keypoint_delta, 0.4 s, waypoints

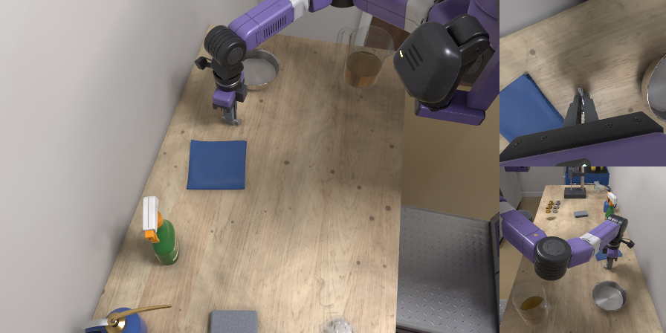R -63 932 723, 0 100 0, 33 0 94, 8. Camera 950, -1 86 52, 100 1 0

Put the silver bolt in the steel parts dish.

R500470500501499505498499497
